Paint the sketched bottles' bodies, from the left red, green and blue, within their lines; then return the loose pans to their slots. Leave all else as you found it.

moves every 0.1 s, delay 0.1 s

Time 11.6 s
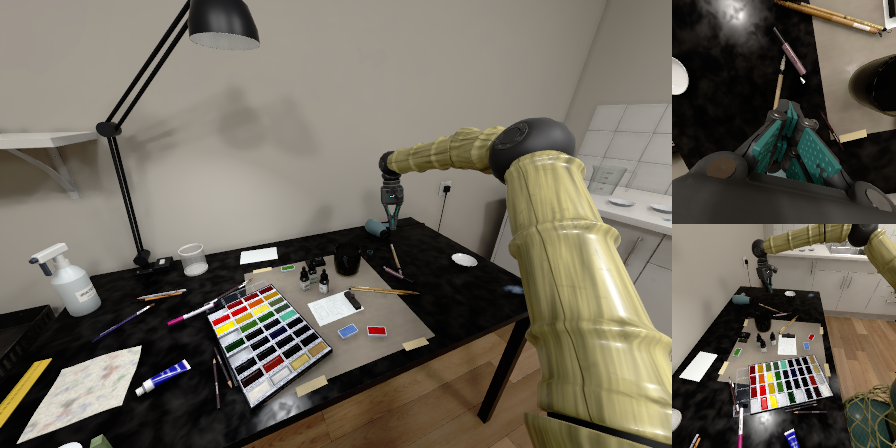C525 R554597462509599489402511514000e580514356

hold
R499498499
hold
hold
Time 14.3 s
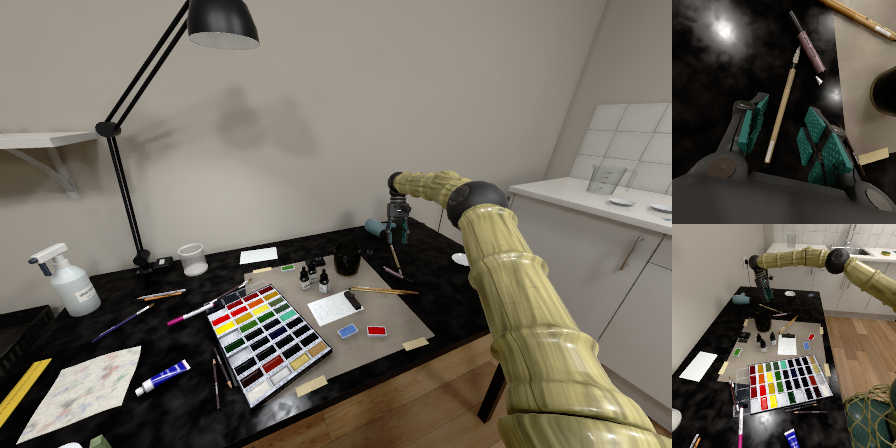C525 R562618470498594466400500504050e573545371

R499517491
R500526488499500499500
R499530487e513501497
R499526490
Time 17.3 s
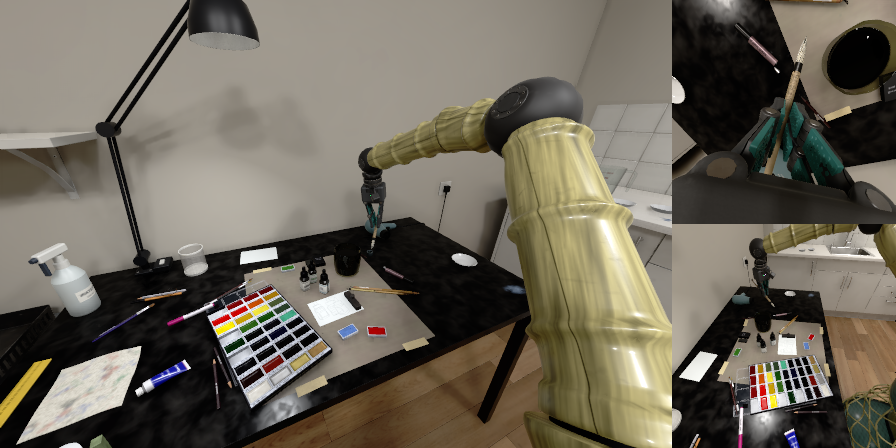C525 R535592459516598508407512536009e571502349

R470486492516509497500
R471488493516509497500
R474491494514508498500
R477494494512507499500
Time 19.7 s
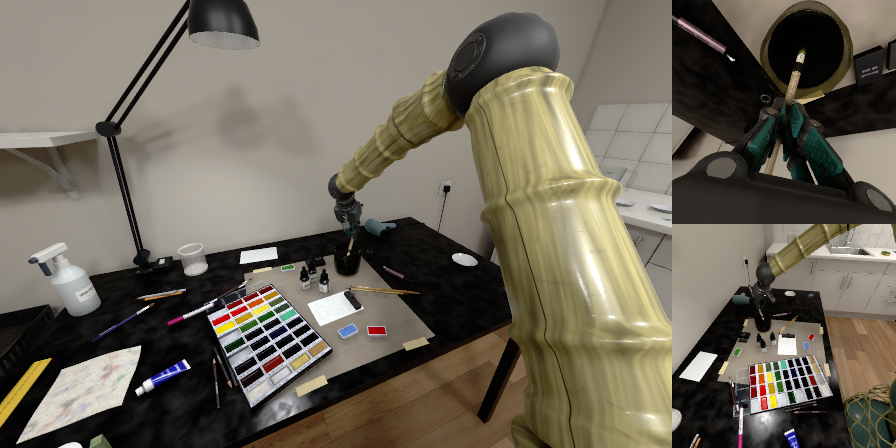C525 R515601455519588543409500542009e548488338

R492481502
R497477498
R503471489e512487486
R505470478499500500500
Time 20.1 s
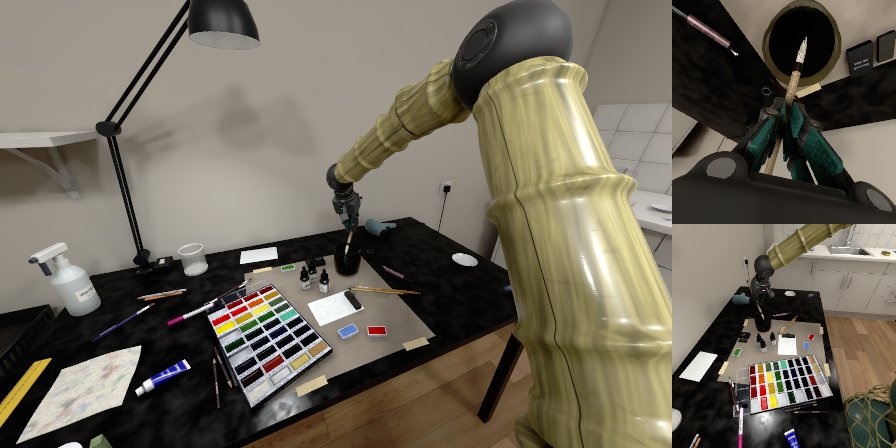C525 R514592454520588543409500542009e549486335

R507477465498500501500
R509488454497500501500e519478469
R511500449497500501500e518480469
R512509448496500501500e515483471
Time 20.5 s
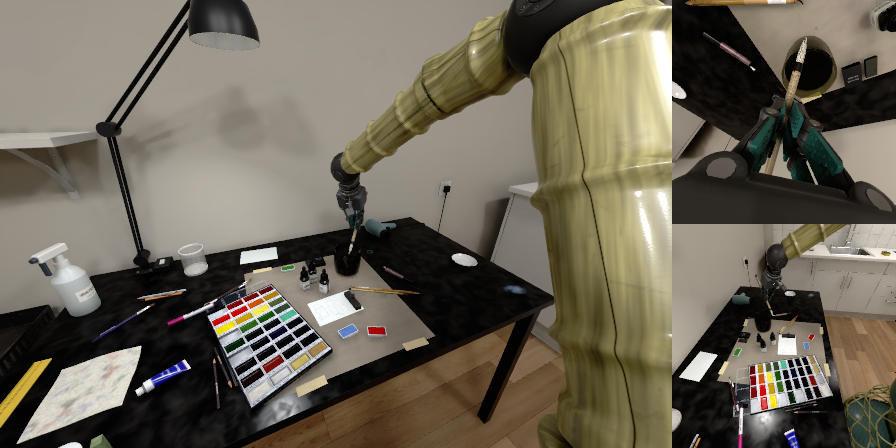C525 R517585438518589541409499541009e556477324

R511515449496500501500e513485474
R510518449496501501500e511487477
R510521450497501501500e508489478
R510524450497500501500e506490480
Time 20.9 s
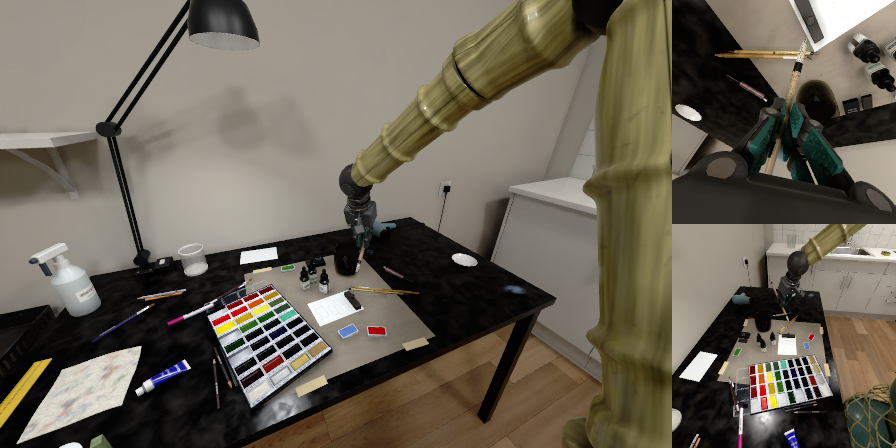C525 R522591417517591537409500542009e562470312

R510525451496500501500e504491482
R509525453496500501500e502492484
R508524458497500501500e500494487
R507521465498500501500e498496490
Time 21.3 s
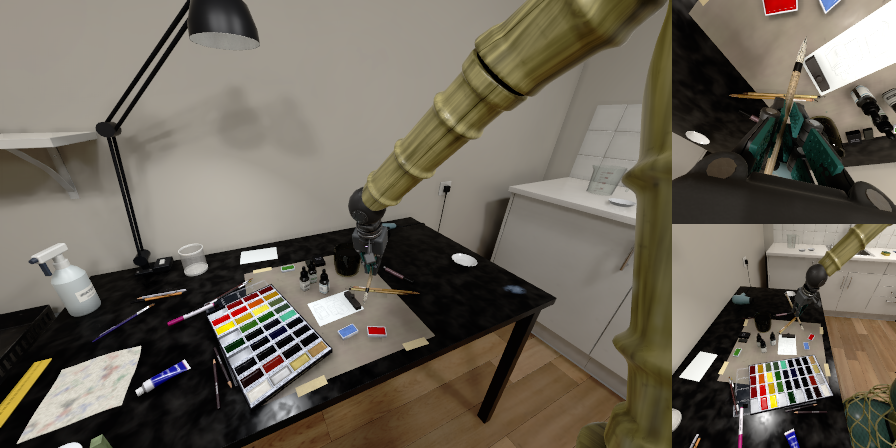C525 R526602396515593533409500541009e563466304

R505515475e498497494
R503510484498500500500e499499497
R502506491e499499499
R501503495e500500499
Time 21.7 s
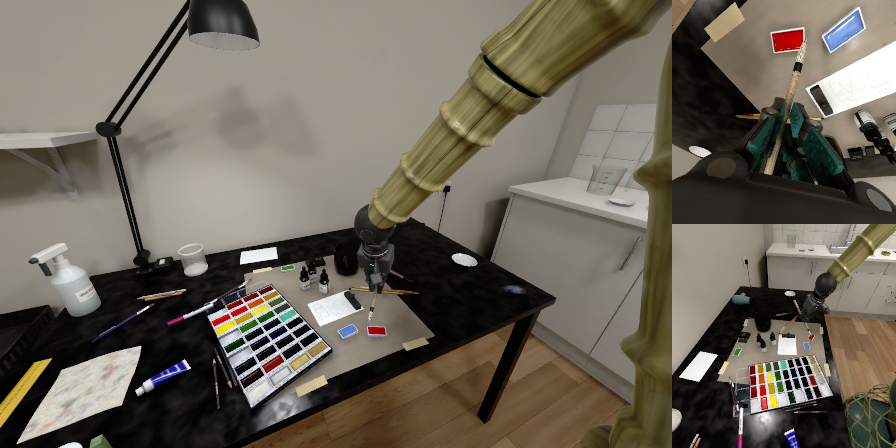C525 R528608386514594531409500541009e562464300

R500501497e500499500
hold
hold
hold
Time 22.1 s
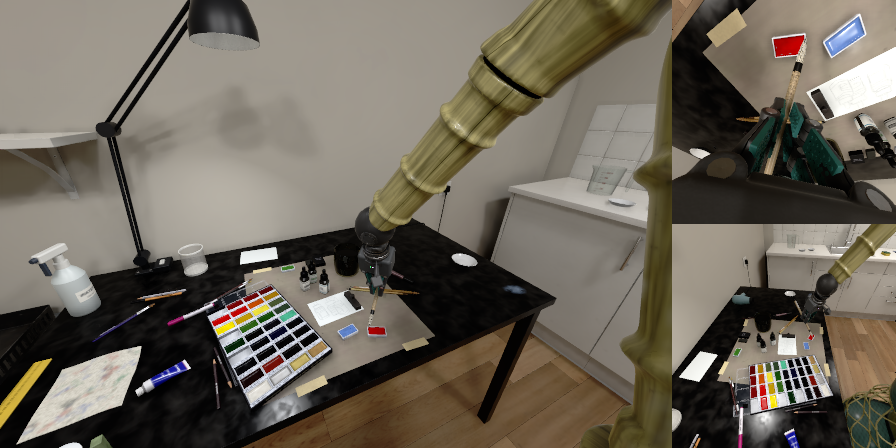C525 R528609385514594531409500541009e561464300

R500504502500498500500
R501509504500495500500
R502515508500492500500
R503518509500491501500
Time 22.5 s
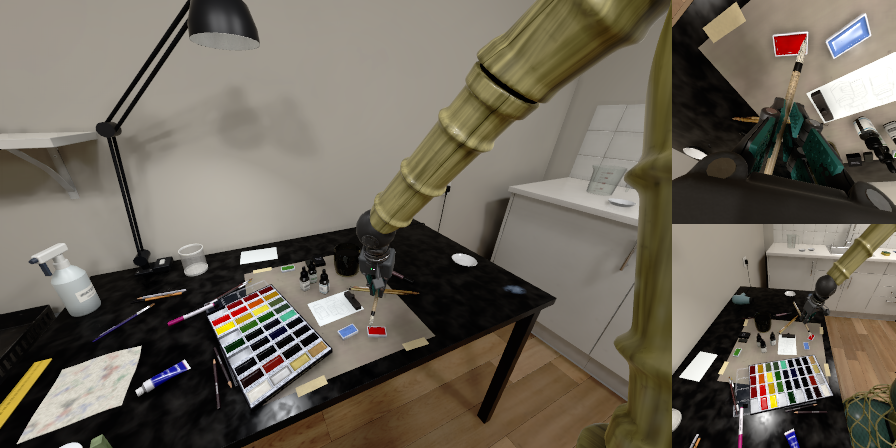C525 R528611387513594532407500537009e562465302

R502518508500492501500
R503515505501493500500e500507512
R509510502e503504506
R513505500e505501501
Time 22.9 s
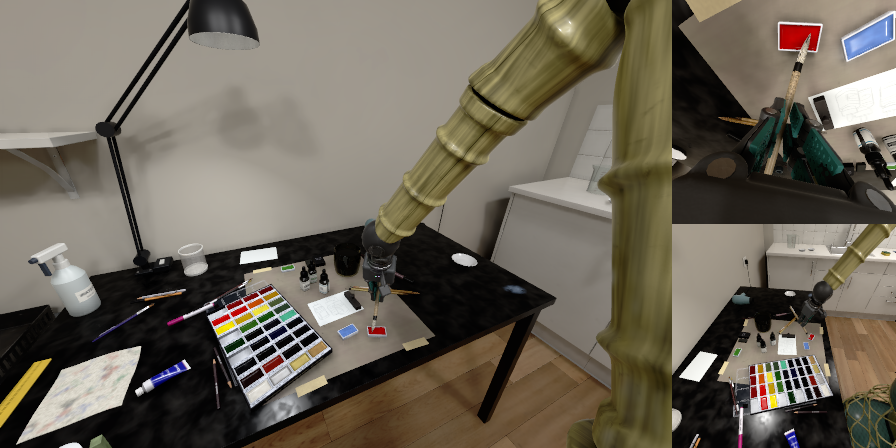C525 R529618390509594533404500527009e562468308

R503501500e499500500
R491500500e492500502
R498500500e498500500
R512500500e507500498
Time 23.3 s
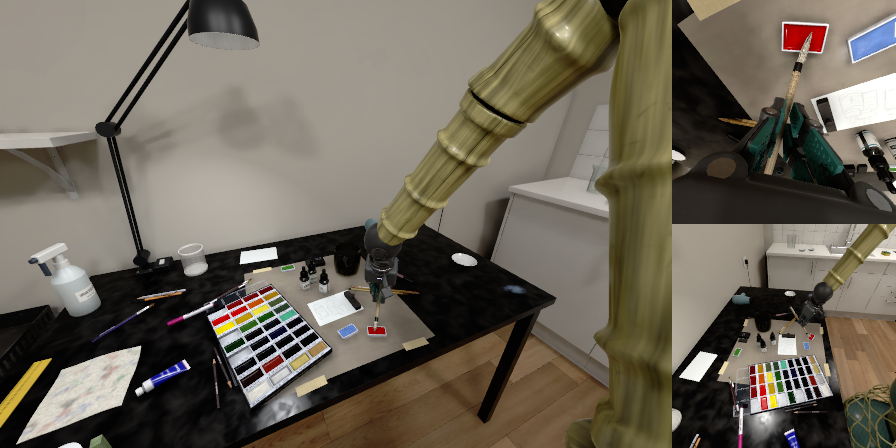C525 R530619390509594533403500526009e562468309

R505500500e503500499
R489499500e492500502
R494499500e495499500
R510499499e506499498
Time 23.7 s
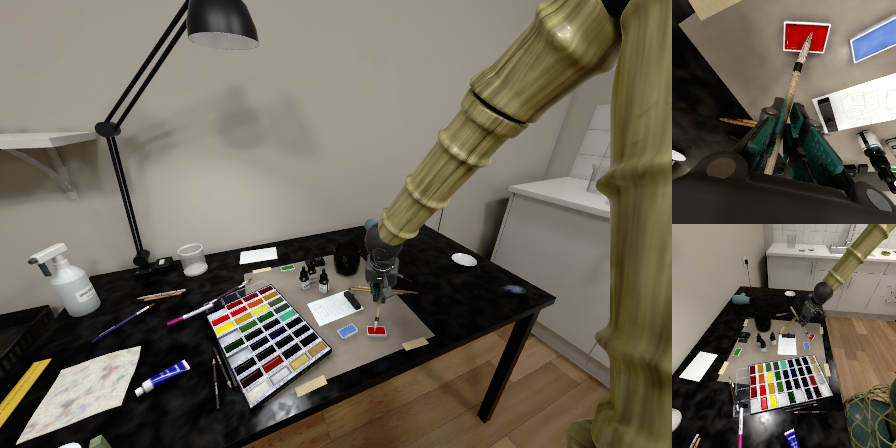C525 R530619390509594533403500526009e563468309

R505500499e503500499
R490501500e492500502
R494500500e495500501
R511498500e508500497
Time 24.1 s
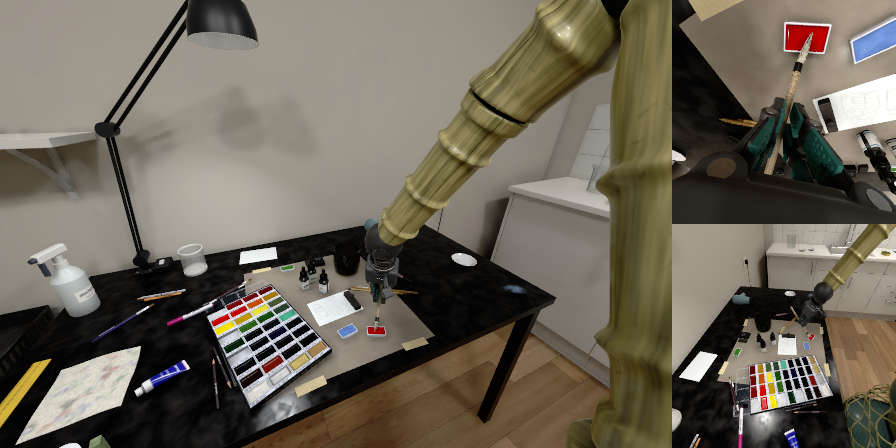C525 R531620390509594533403500526009e562468309

R516495500e516499494
R506491500e514499493
R496485501500501500500e511497492
R491480502500503500500
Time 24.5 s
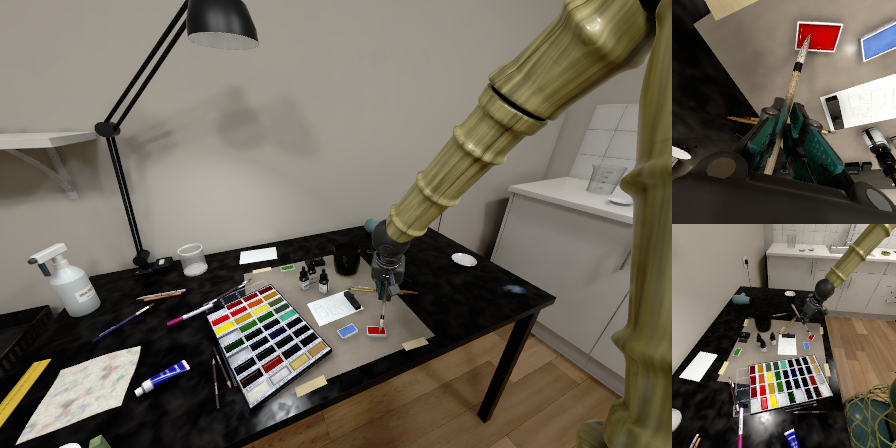C525 R535617390509594533403500526009e567468307

R480477507499508500500
R466478513499512500500
R454484517499516500500e463502511
R450491518499518500500e453505517
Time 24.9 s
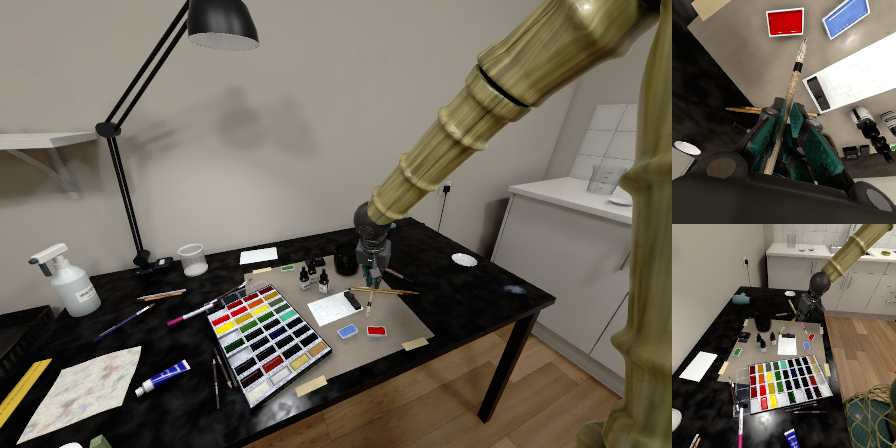C525 R524607394513594531408500539009e564467305

R449499519500518501500e446508519
R449504519501518500500e444511519
R454508517501516500500
R461510514501514500500
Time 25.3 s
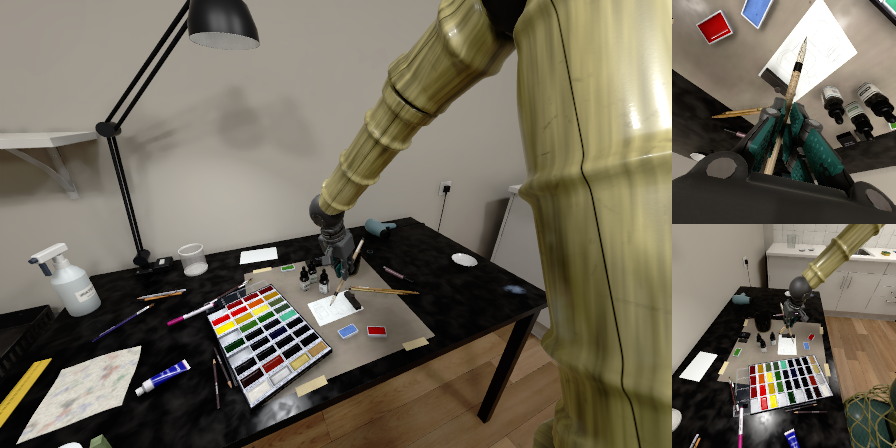C525 R503607402521594526422501563009e542470313

R474510510501510500500
R484509506501505500500
R493507503501502501500
R498506501
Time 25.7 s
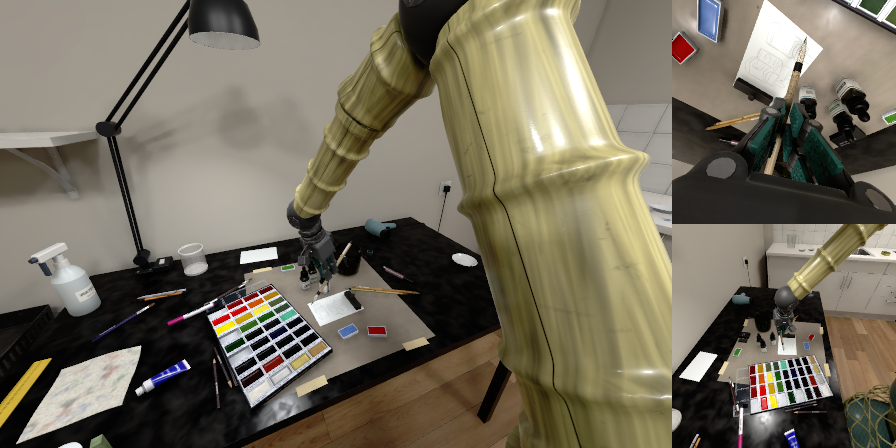C525 R492611406525594524430500572009e527475318

hold
hold
hold
hold
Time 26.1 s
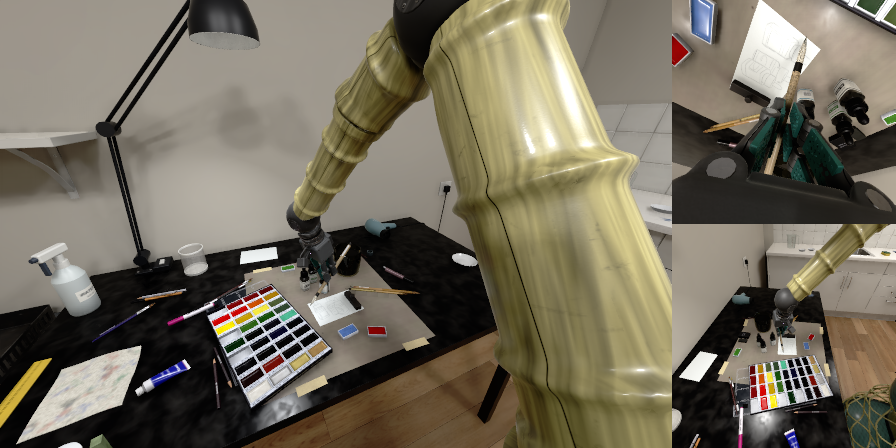C525 R492612406524594524431499572009e526476319

hold
hold
R501500500
hold
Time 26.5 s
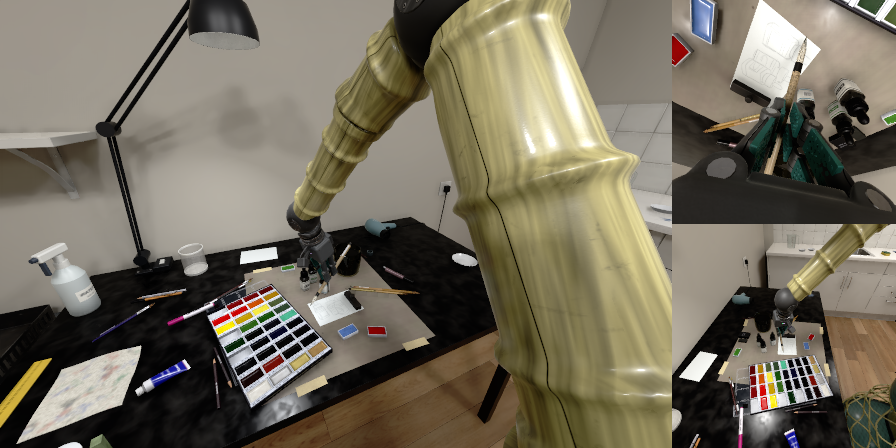C525 R492612406524594524431499572009e526476319

hold
hold
R506503493
R513506487e503496495
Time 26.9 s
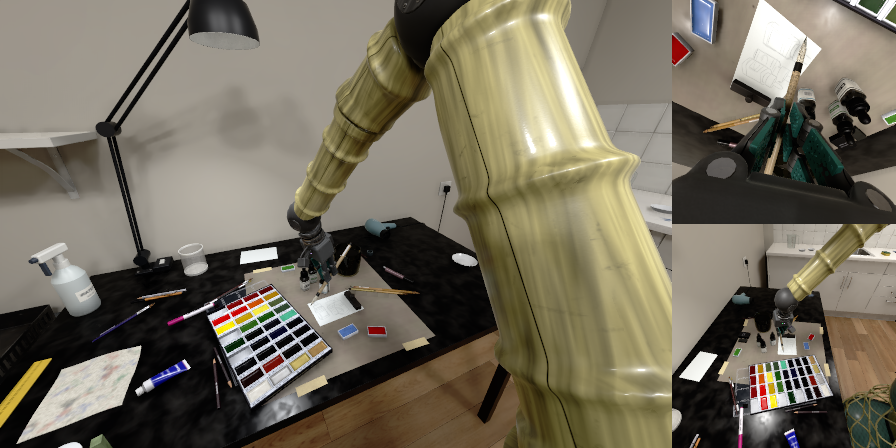C525 R492613406524594524431499572009e526476319

R516508484500500499500e504496495
R514508486e503497496
R509507493e500499499
R505505498
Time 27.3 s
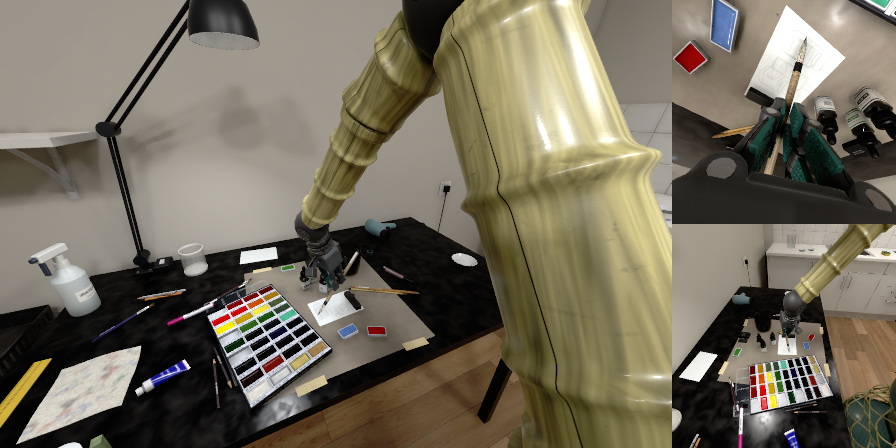C525 R499616400525594524431500572009e527474317

R506503497
R508502493
R507500494
R503499500
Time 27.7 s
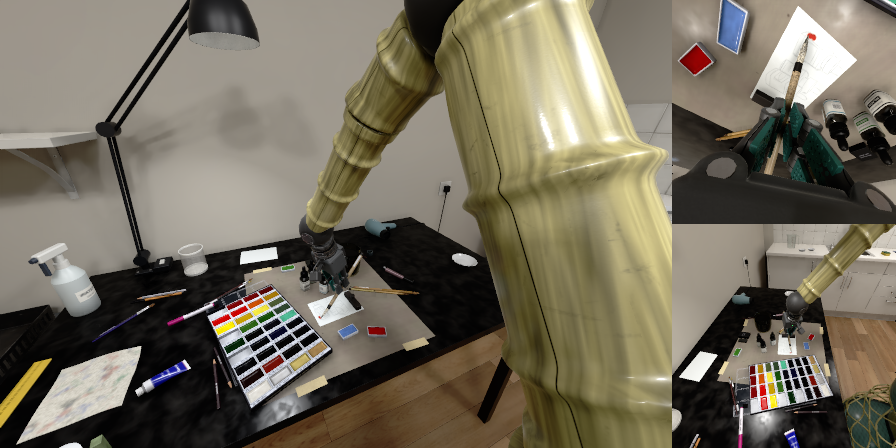C525 R502618398525594524431500572009e527474316

R495500509
R487501514
R487500514
R494499509
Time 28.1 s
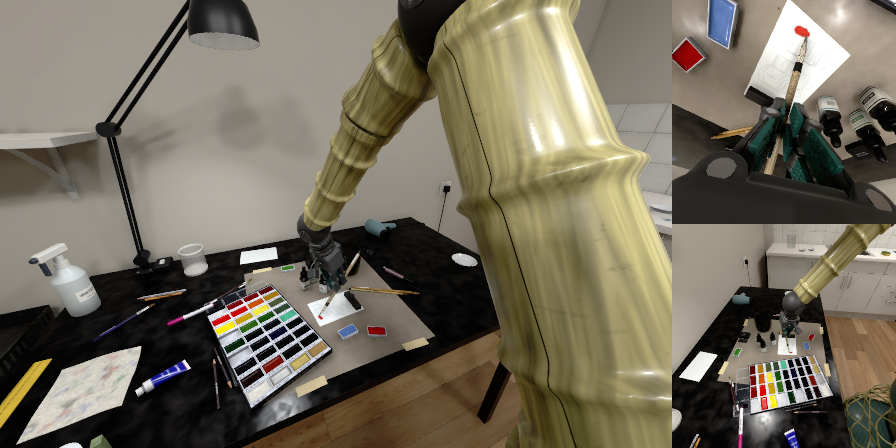C525 R499618402525594524431501572009e527475318

R508499495e507498498
R518500483
R515499485
R506499496
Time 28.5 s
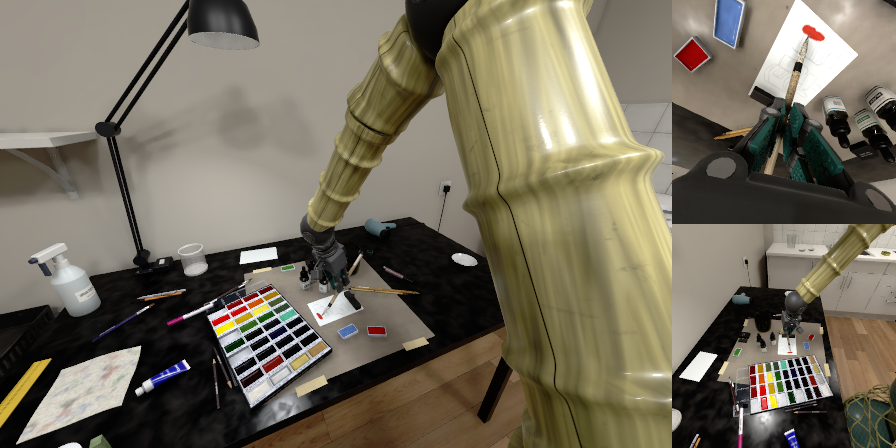C525 R503618399525594524431500572009e528474317

R494500508
R487501515
R483500517
R484500516
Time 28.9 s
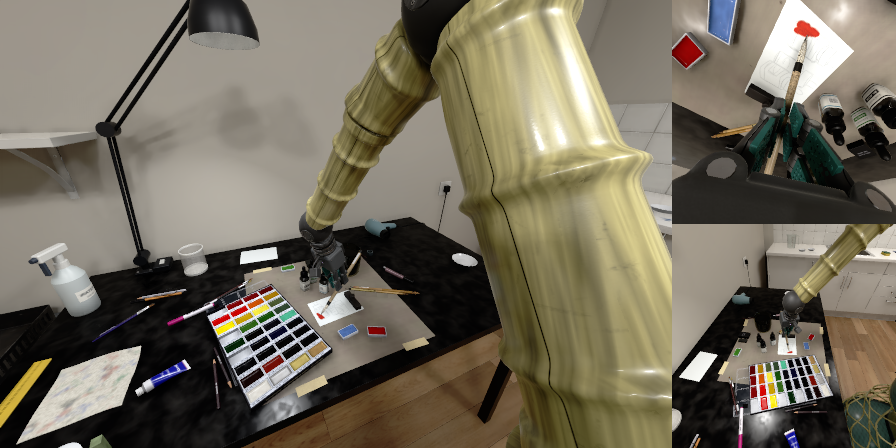C525 R500618403525594524431501572009e527475318

R492500510e500506508
R500499503e505501503
R508499494
R513499487
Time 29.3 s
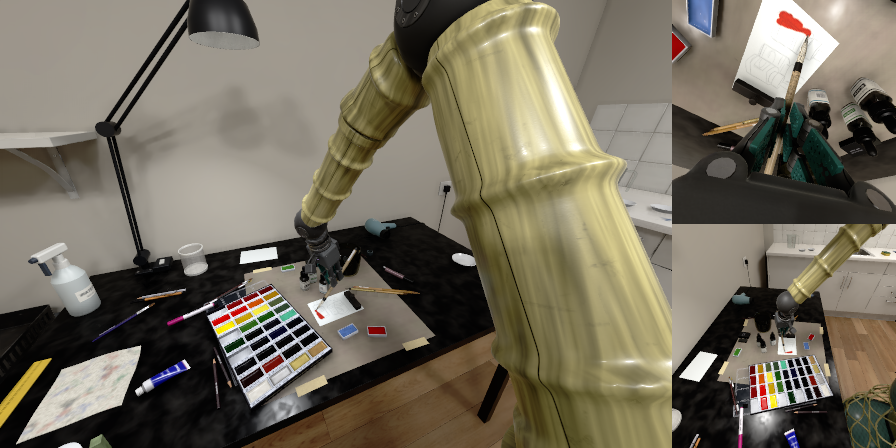C525 R497618406525594524431500572009e527477321

R516499483
R516499484
R511500490
R504500499
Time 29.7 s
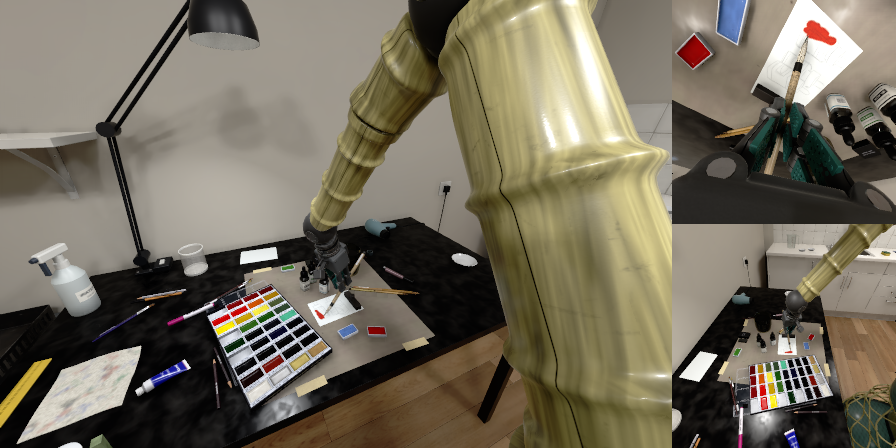C525 R504618400525594524431500572009e529474317

R495500508
R488500513
R484500516e496509512
R484500515
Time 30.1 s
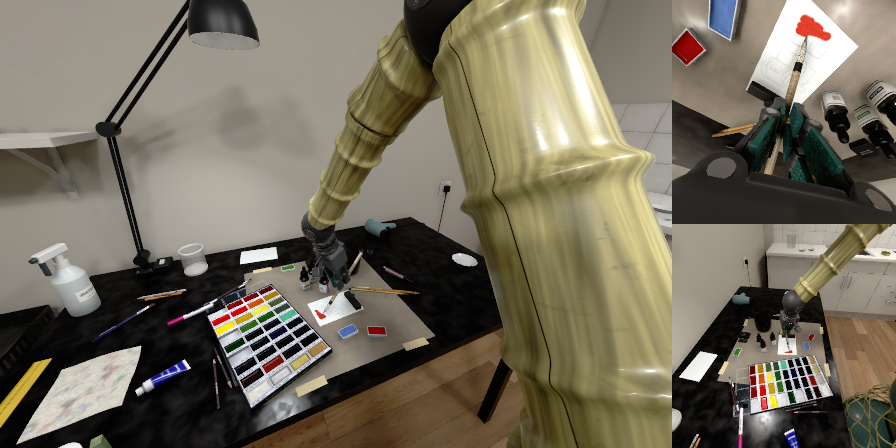C525 R501618403525594524431500572009e528475318

R492500510
R500499503
R508499494
R514500487
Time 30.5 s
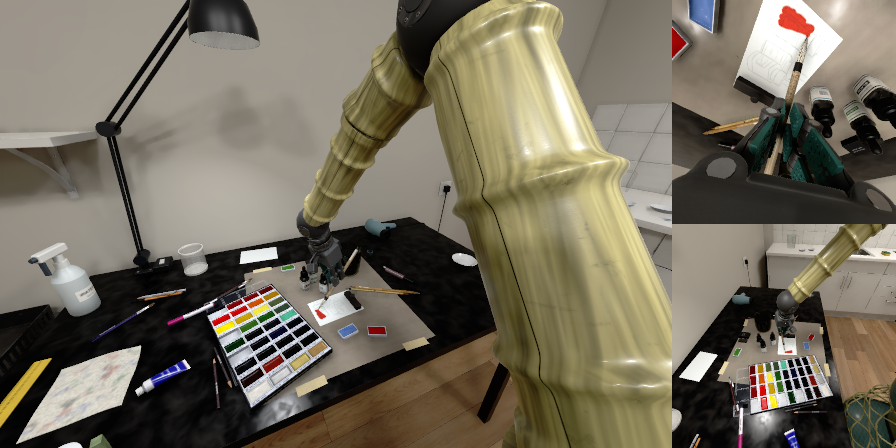C525 R499617407525594524431500572009e527477321

R515500484
R514499485
R510499491
R504499499e506499501
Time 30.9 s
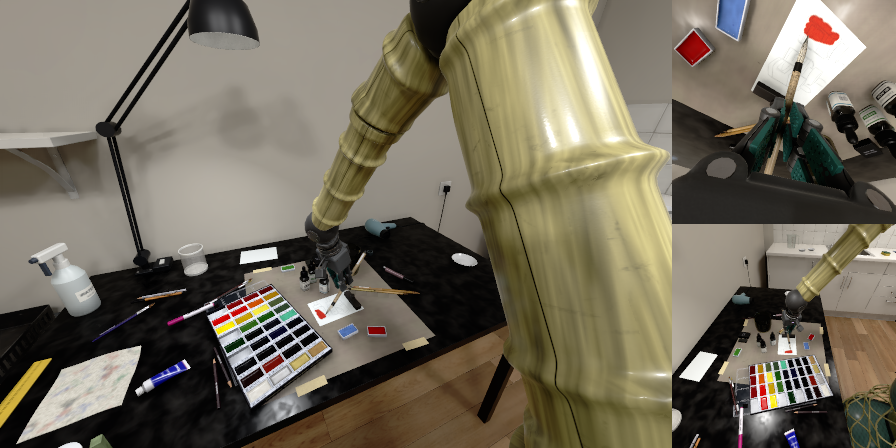C525 R505617401525594524431500572009e529474317

R495500507
R488501513
R485501515
R486499515
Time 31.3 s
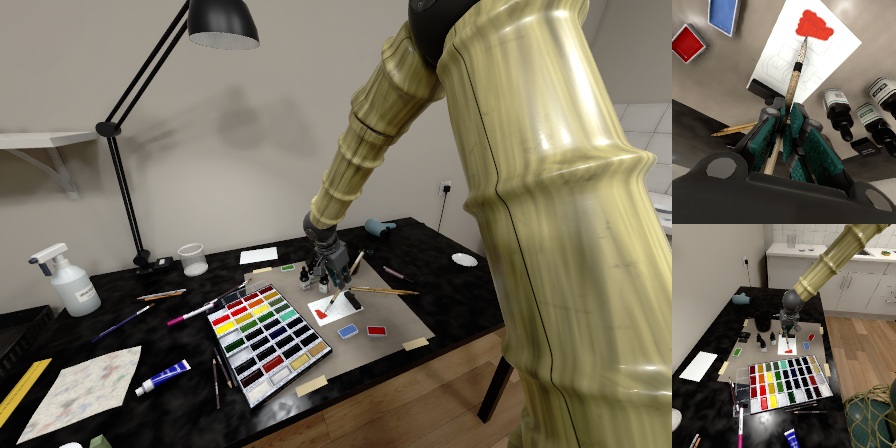C525 R502618404525594524431500572009e529475319

R492500510
R499500503
R507499494
R513499487e509493493
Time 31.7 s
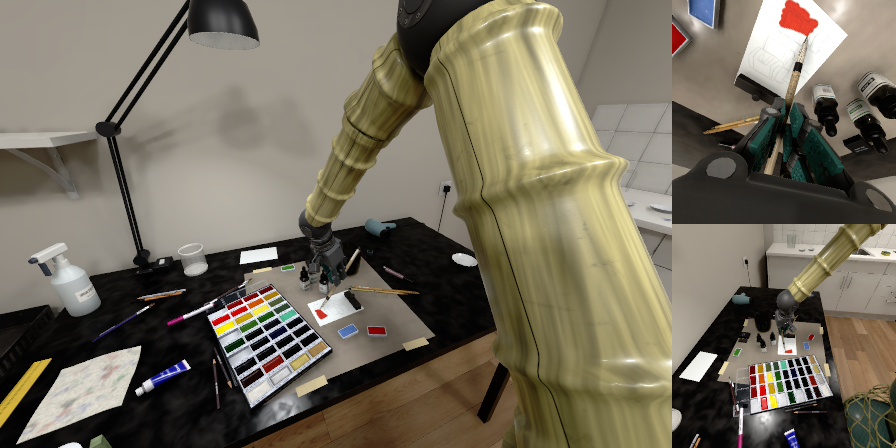C525 R500618407525594524431500572009e527477321

R515499484
R514499486
R507500494
R499500504
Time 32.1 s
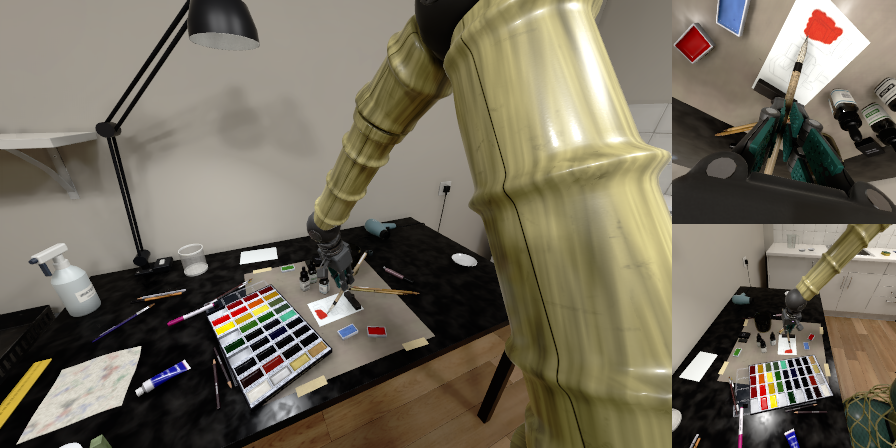C525 R506618401525594524431500572009e530474318

R489500515
R482500520
R487500515
R497500506
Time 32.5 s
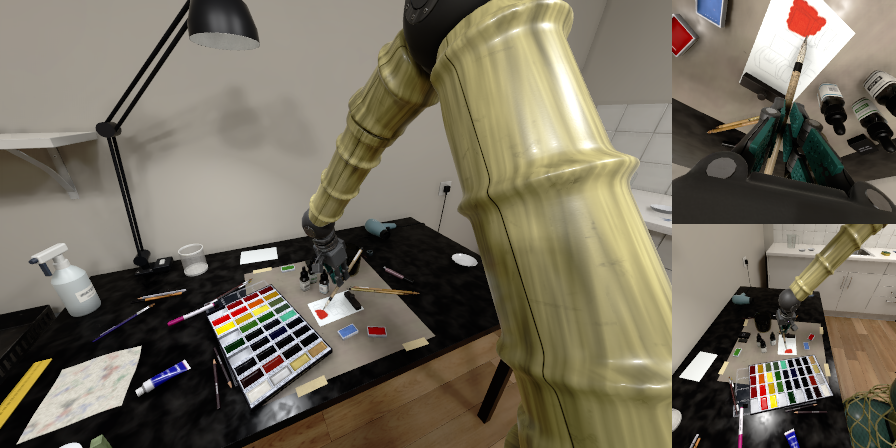C525 R501618408525594523431501572009e529477321

R507499495e507498498
R510499490
R506499495
R499499504
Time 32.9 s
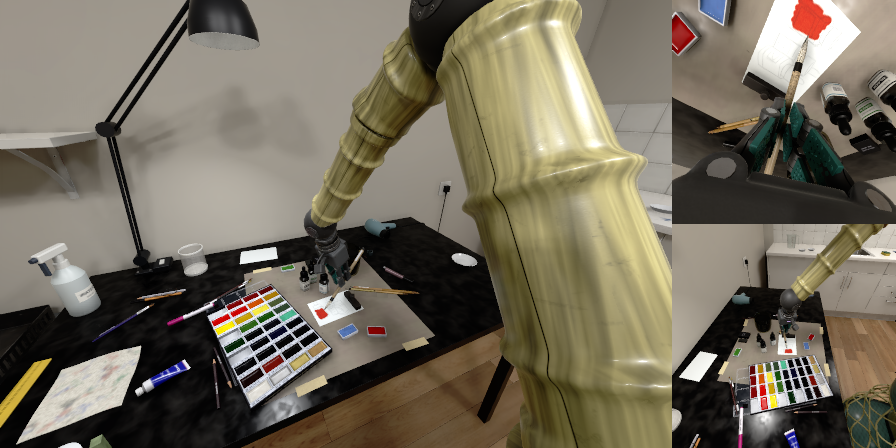C525 R503618406525594524431500572009e530476321

R494500508
R493500507
R494496502
R496493498
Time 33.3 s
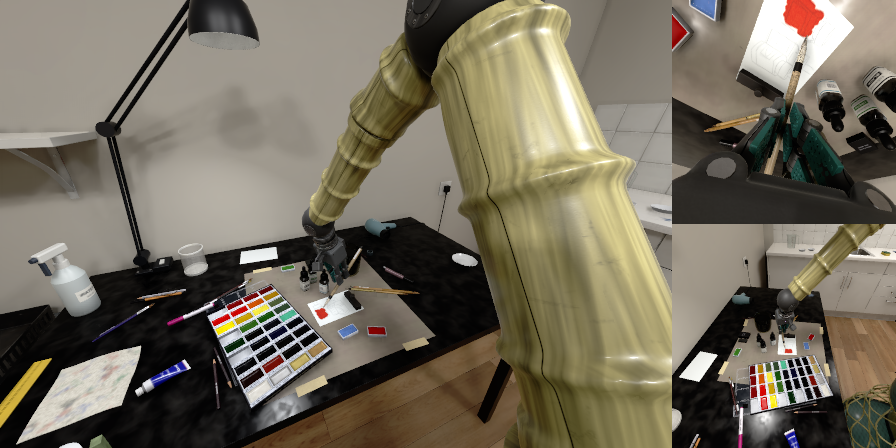C525 R501617408525594524431500572009e529477322

R498494497
hold
hold
hold
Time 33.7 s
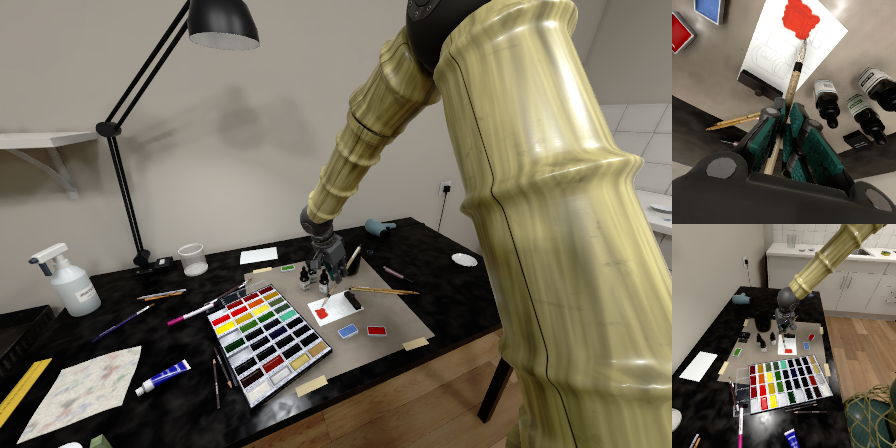C525 R501616408525594524431500572009e529476321

R496496499
R491492497
R486493496
R484497495
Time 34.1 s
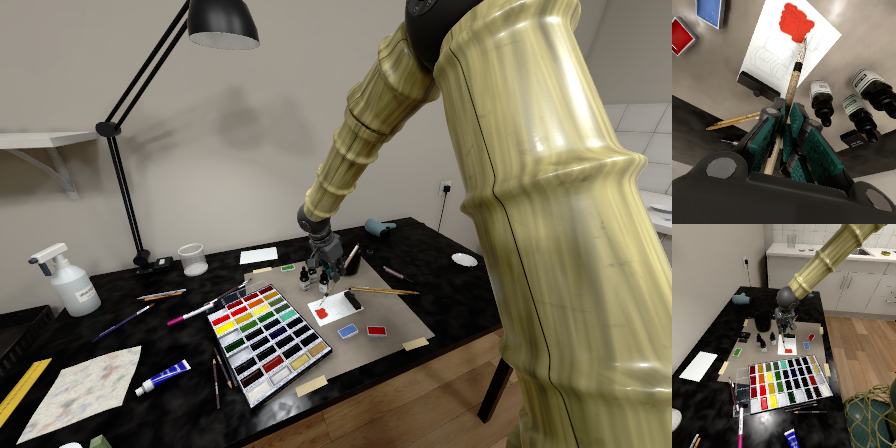C525 R498614407525594524431500572009e529476320

R486500496e494501500
R489500497
R494500498
R496500498
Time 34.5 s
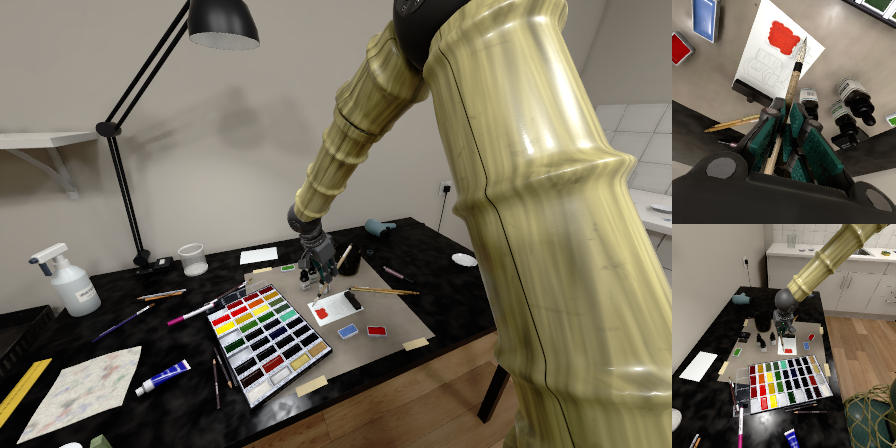C525 R493613406525594524431500572009e526476319

R498500499
hold
R500500500
hold
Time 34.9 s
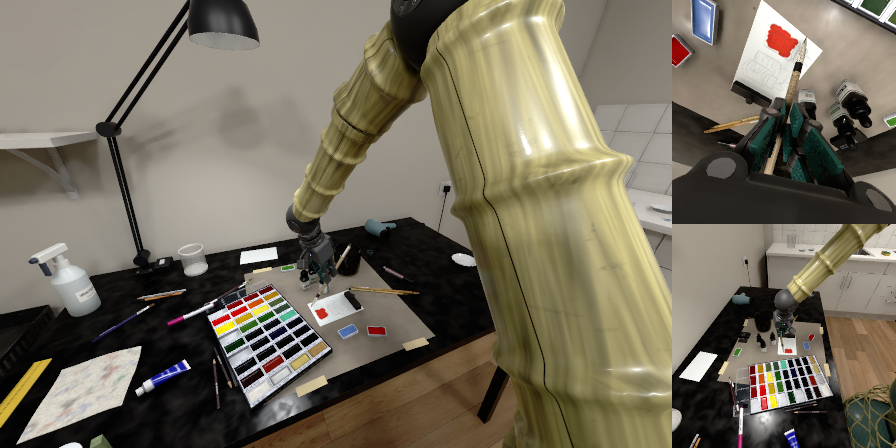C525 R492613405525594524431500572009e525476319

R500500499
R504501496
R509502492
R513503487
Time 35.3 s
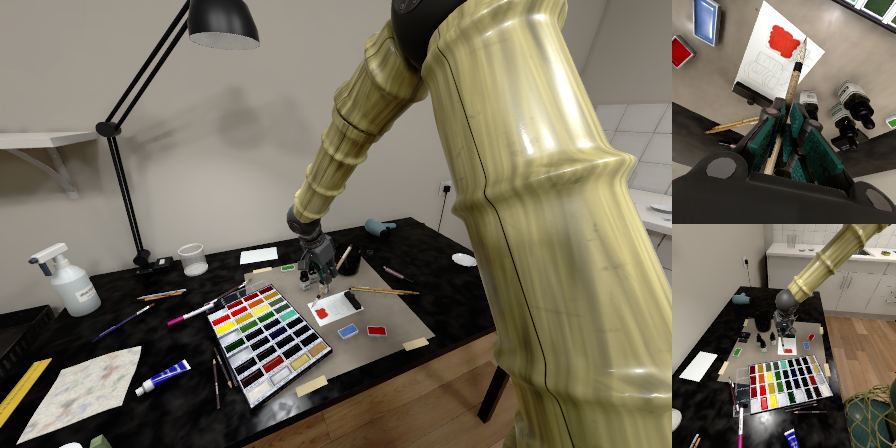C525 R493614404525594524431500572009e525476319

R515503485
R514504486e507495494
R511505490
R507505496
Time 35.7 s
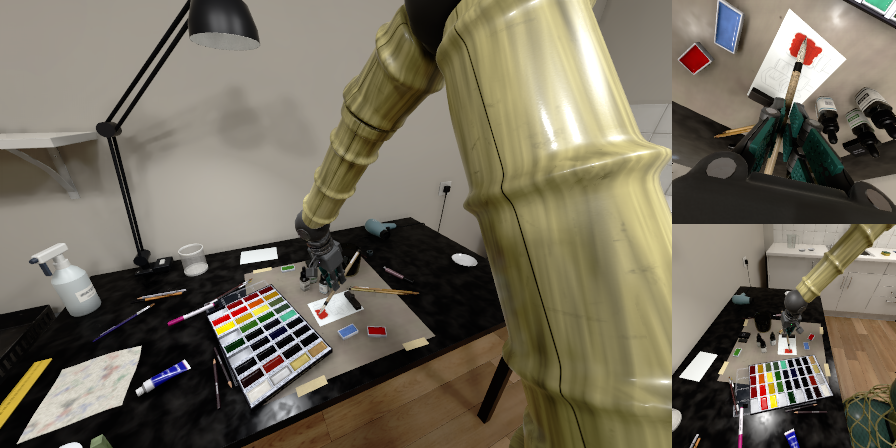C525 R499616399525594524431500572009e527473316

R503505501
R498503505
R496502509
R494500511
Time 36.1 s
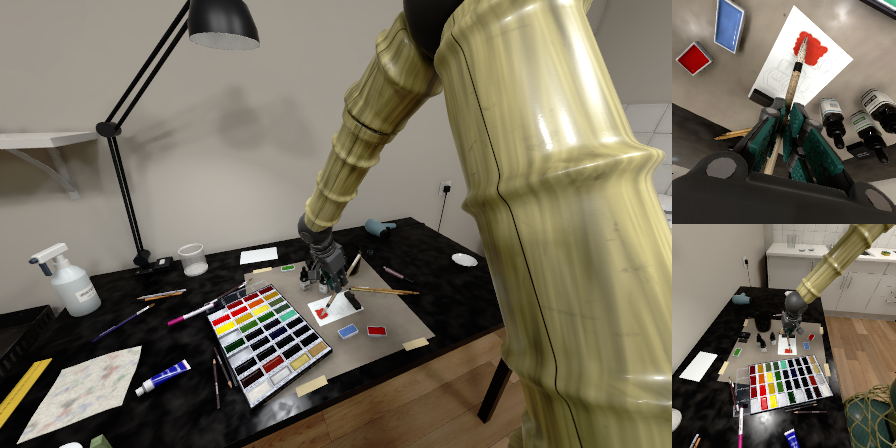C525 R500617400525594524431500572009e527474316

R494499510
R494499510
R494500510
R495500510
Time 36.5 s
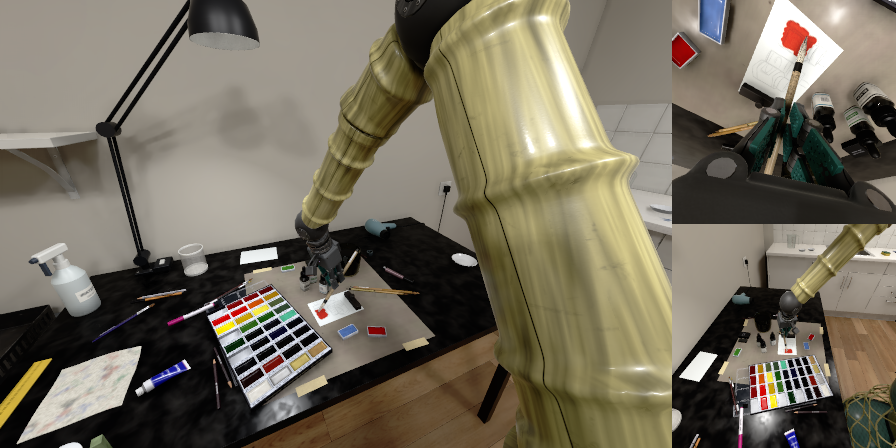C525 R498617404525594524431500572009e526476319

R496500508
R499500504
R502500501
R505499500
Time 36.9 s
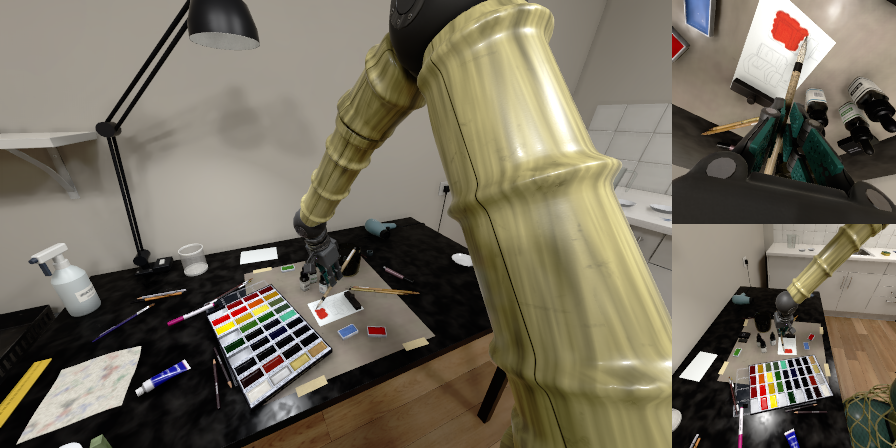C525 R497618407525594524431500572009e525477321

R507499501e508500502
R508500503
R509500504
R507499505
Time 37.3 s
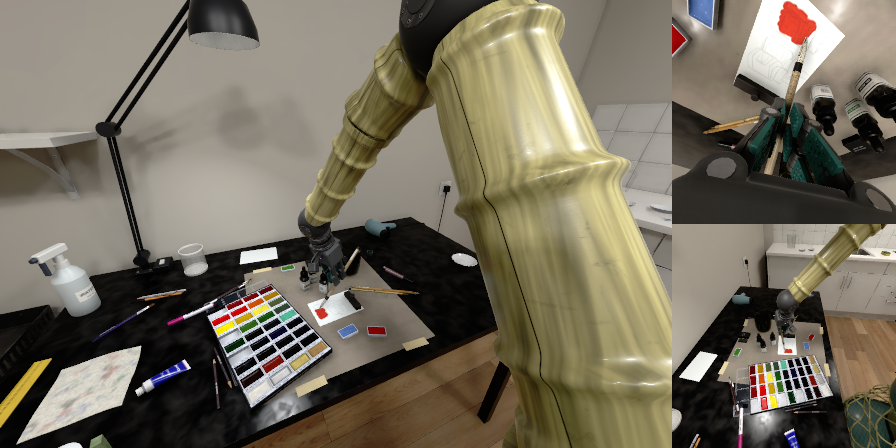C525 R500618408525594524431500572009e528477322

R505499505
R504500503
R503500500
R502499497
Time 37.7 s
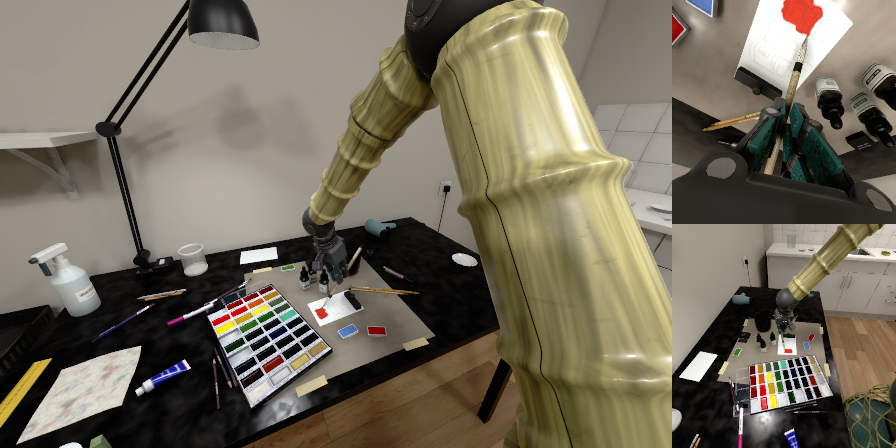C525 R502618409525594524431500572009e530478323

R501498497
R498496497
R497494495
R496495487
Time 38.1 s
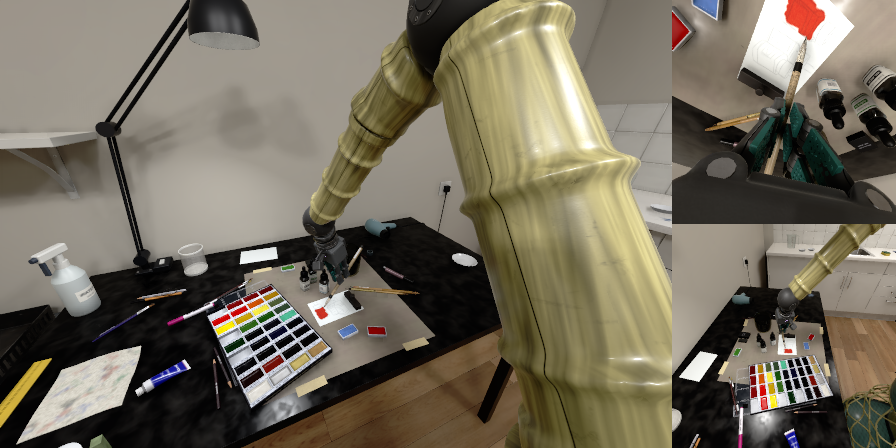C525 R502616408525594524431500572009e530477322

R496498480
R497501477e497493488
R497502479
R499503488
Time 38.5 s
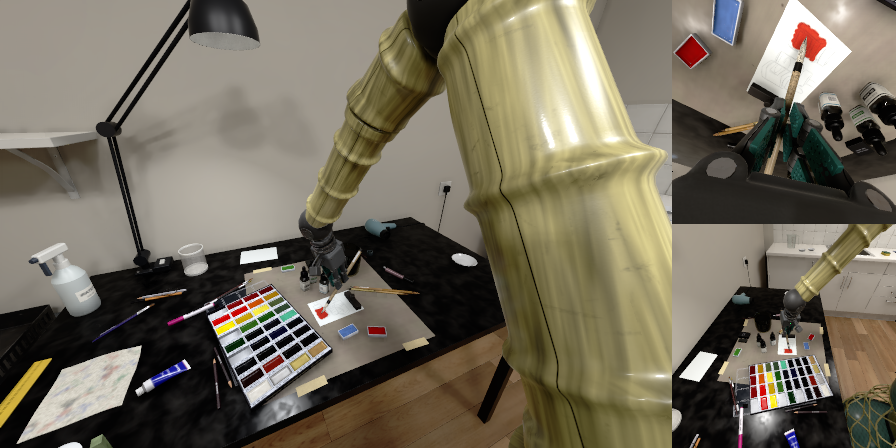C525 R501616400525594524431500572009e528474317

R501504496
R503504500
R504502499
R504500498
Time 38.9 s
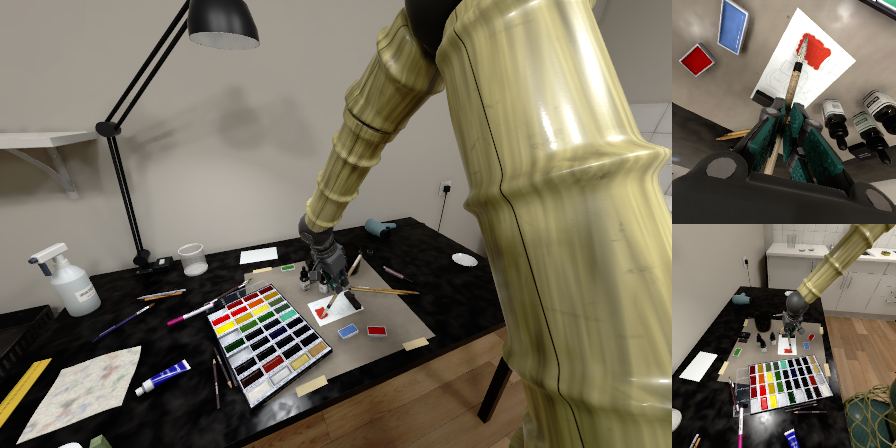C525 R501617398525594524431500572009e527473315

R504499499
R507500503
R509500506
R510500507
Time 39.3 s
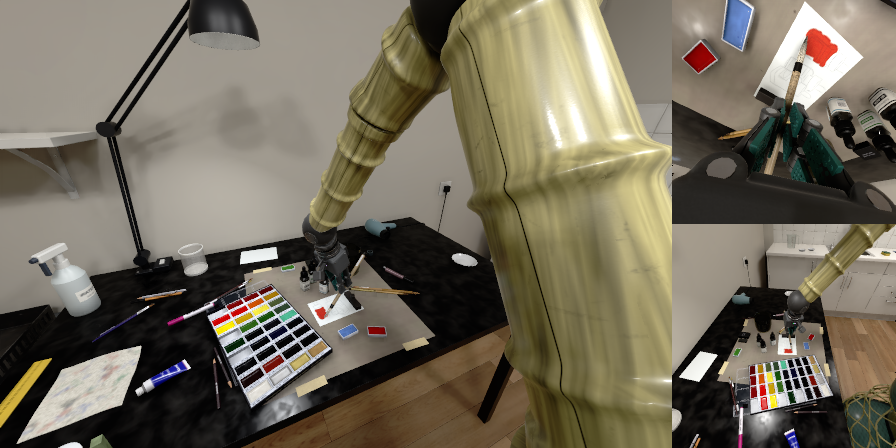C525 R504617399525594524431500572009e529473316

R509500507
R505499507
R500499506
R496500507e502504506
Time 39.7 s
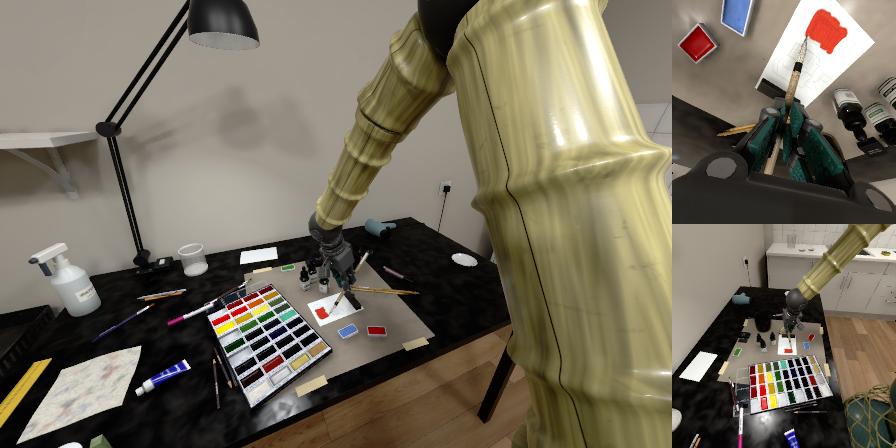C525 R507617402525594524431500572009e531474317

R494500509
R494500511
R493499510
R493500510
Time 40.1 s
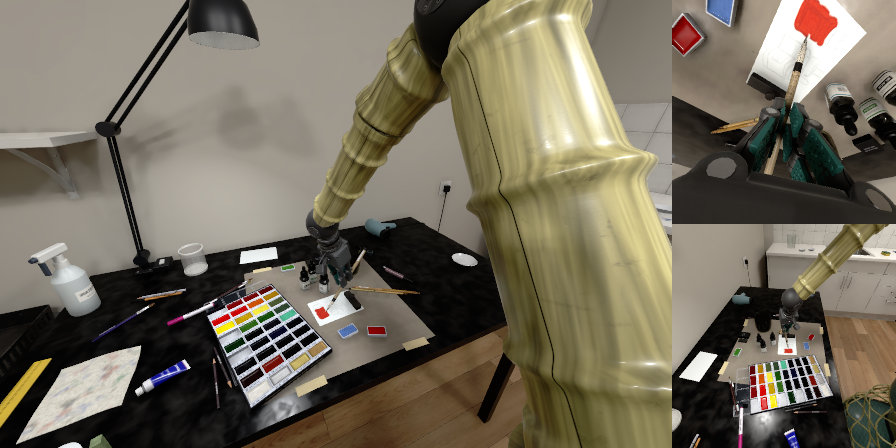C525 R504617406525594524431500572009e531475320

R494500510
R495500507
R496499503
R496495499
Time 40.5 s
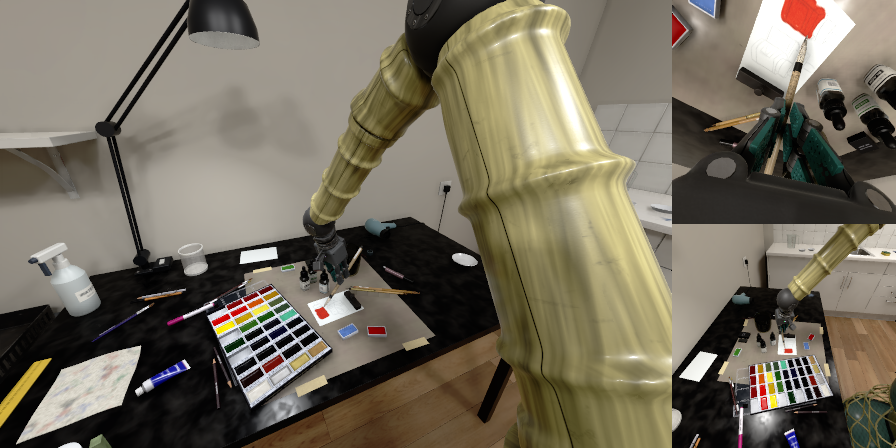C525 R502617409525594524431500572009e530477322

R496493497
R498494497
hold
hold
